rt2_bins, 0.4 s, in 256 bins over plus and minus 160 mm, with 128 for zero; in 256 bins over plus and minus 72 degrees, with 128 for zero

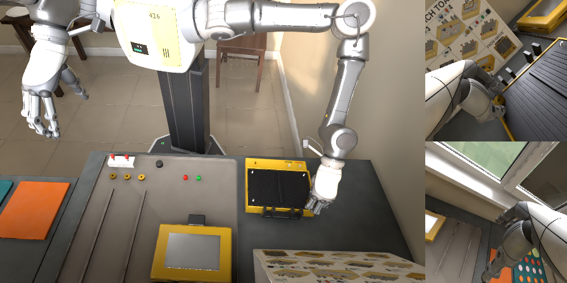R 563 38 441, 0 0 -100, 100 0 0, 104, tips 9 -10 133, 25 112 135, 7 113 135, -11 113 131. L 400 656 70, 0 -1 -100, -100 -3 0, 21, tips 15 -30 134, 26 -67 136, 7 -68 135, -11 -44 64. Base. Camera 857 467 836, -61 -20 -77, -30 95 0

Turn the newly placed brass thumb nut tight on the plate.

0 128 128 128 128 128 128 0 128 128 128 128 128 128 128 128 128 128 128 128 127 128 132 128 128 213 190 128 130 128 128 124 128 128 125 128 128 128 130 128 128 128
